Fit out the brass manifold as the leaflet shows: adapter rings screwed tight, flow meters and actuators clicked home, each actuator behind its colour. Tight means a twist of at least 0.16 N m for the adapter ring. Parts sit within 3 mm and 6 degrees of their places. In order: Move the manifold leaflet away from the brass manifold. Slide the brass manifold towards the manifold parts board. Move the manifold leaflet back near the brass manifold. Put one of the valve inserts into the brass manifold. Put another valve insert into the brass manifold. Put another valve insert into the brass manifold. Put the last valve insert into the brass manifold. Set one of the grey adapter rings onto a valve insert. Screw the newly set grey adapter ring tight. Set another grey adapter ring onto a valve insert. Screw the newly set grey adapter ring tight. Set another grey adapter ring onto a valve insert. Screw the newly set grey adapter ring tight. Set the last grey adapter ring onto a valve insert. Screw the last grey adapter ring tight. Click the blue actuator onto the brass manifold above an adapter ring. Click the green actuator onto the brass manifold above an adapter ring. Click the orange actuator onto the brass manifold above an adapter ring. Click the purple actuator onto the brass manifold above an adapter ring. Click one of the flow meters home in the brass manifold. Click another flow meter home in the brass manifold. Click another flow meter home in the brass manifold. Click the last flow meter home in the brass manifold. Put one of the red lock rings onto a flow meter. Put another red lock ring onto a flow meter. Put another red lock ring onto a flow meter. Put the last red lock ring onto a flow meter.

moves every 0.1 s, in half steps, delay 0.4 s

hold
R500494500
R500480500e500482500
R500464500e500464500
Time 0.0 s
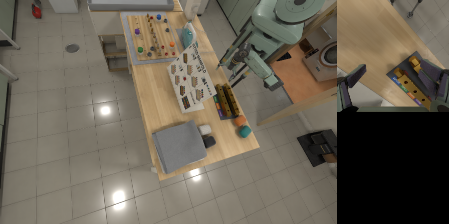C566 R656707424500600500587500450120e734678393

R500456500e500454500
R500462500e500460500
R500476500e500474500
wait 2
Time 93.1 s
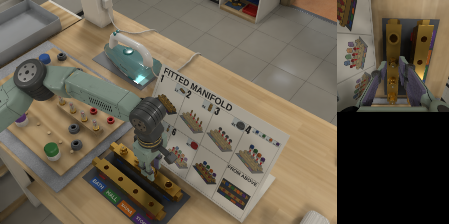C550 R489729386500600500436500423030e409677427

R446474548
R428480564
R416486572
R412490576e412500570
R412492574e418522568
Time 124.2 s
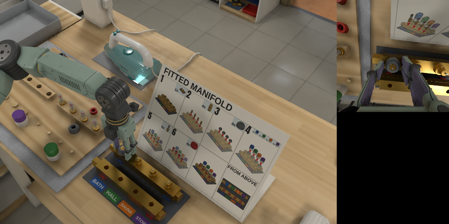C550 R465731406500600500588500452045e385677447

R500500500500500500479
hold
R500500500
hold
hold
hold
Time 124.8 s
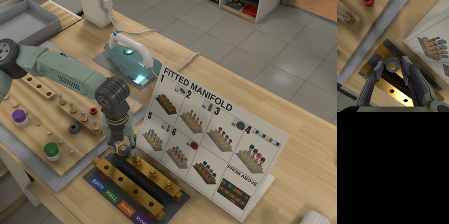C550 R465731406500600500600500502045e385676447

hold
hold
hold
hold
hold
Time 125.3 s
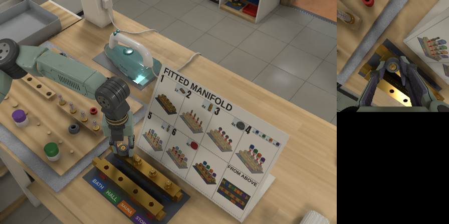C550 R465731406500600500600500501034e385676447

hold
R500500500500544500500
R500500500500588500500
R500500500500610500500e510536510
R500500500500610500500
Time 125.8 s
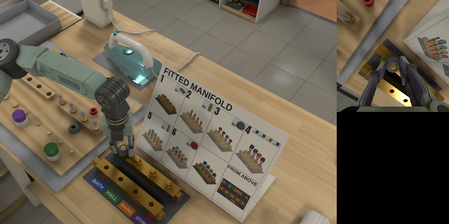C550 R465731406500600500600500501034e385676447

R500500500500614500500
R500500500500610500500
R500500500500612500500
R500500498500610500500
R500500498500612500500
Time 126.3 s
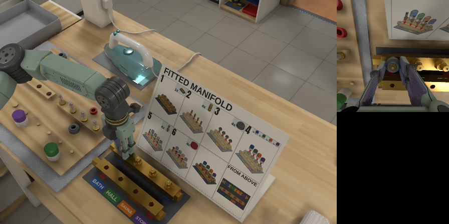C550 R465731406500600500571500430034e387682449

R500500498500612500500e502498498
R500500498500614500500
R500500498500612500500
R500500498500610500500e502498498
R500500496500614500500e498488498
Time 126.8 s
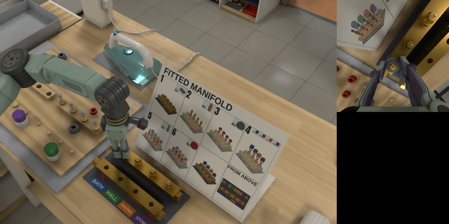C550 R465731406500600500481500402034e388687450

R500500496500610500500
R498500496500614500500
R498500496500614500500e500494498
R498500496500612500500
R498500496500612500500
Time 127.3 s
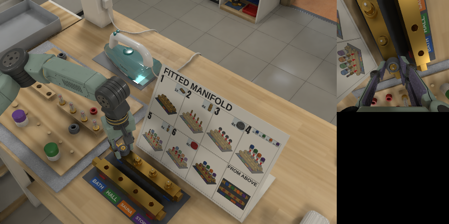C550 R465731406500600500407500462034e388687450

R498500498500614502500e504508500
R498500498500614502500e496488498
R498500498500614500500
R498500498500612500500
R498500498500604502515
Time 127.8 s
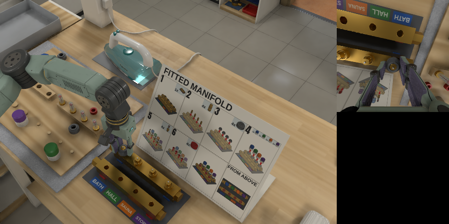C550 R465731406500600500418500557034e388688450

R498500498500568502511
R498500500500526500500
R498500500
R500500500500492500500
R500500500500454500500
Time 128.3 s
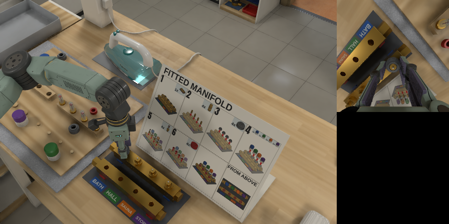C550 R465731406500600500499500600035e389689450

R500500500500412500500
R500500500500390500500
R500500500500386500500
R500500502500384500500
R500500500500382500500
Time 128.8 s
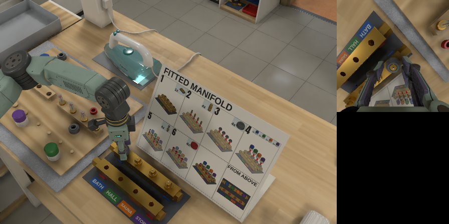C550 R465731406500600500482500598045e389689450

R500500500500384500500
R500500500500386500500e490466494
R500500502500386500500
R500498500500386500500
R500500500500382498500e498498500
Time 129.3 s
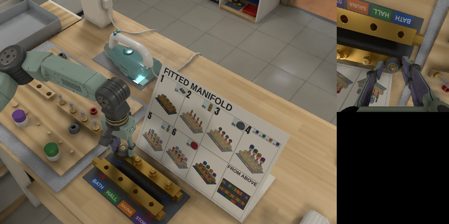C550 R465731406500600500407500536045e387683449

R500500500500384498500
R500502500500384500500e500506502
R500498500500384500500e500502500
R500500498500382500500e500502500
R500500500500386500500e500504502
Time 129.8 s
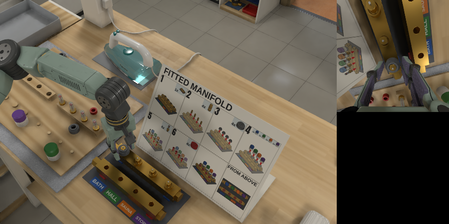C550 R465731406500600500421500438045e386677447

R500500500500384500500
R500500500500382500500e502502500
R500500500500386500500e500504502
R500500500500384500500
R500500500500384500500e500500500
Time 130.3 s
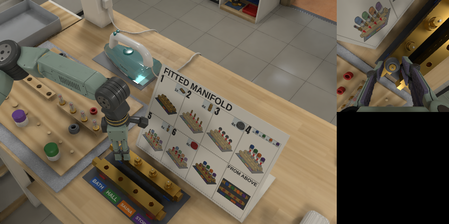C550 R465731406500600500512500401045e386677448

R500498500500384500500e502504500
R500502500500386500500e504510502
R500500500500384500500e502502500
R500500498500386500500
R500500500500392500500
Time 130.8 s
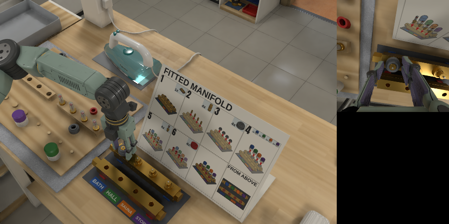C550 R465731405500600500592500460045e385676447

R500500502500430500500e496486496
R498500500500470500500
R500500500
R500498500500500500479
hold
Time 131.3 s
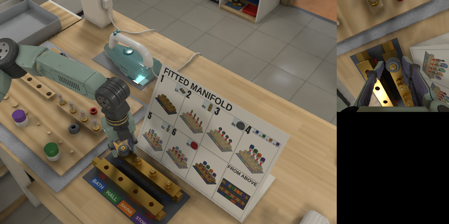C550 R465731406500600500584500554045e385675447

R500500500
hold
hold
hold
hold
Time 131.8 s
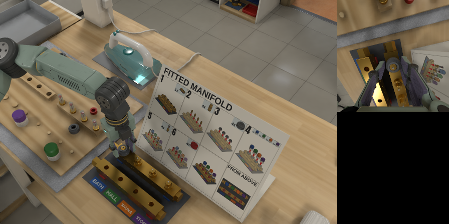C550 R465731406500600500581500559036e385674447

hold
hold
hold
R500502500500544500500
R500502500500586500500
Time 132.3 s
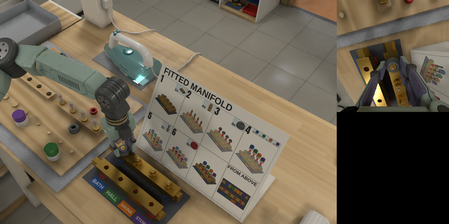C550 R465731406500600500581500558034e385674447

R500502498500606500500
R500502498500608500500
R500502498500610500500
R500502498500608500500
R500502498500610500500e510532506
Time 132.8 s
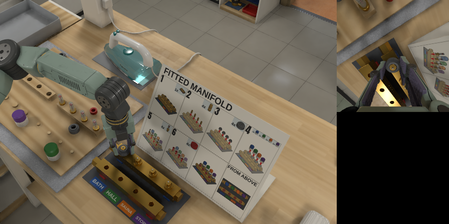C550 R465731406500600500597500525034e385677447

R500502498500610500500
R500502498500608500500
R500502498500612500500
R500502498500610500500e504508500
R500502498500608500500e500494498
